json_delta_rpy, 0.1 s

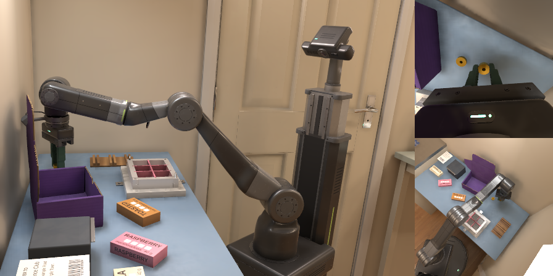R 590 -451 51, 0 0 -100, 0 -100 0, 24. Base. Camera 1125 685 487, -69 -67 -26, -71 70 7

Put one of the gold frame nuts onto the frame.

{"arm": {"position": {"x": -11.0, "y": 4.5, "z": 14.4}, "rotation": {"roll": 0.0, "pitch": 0.0, "yaw": 1.3}, "grip": 0.00}}
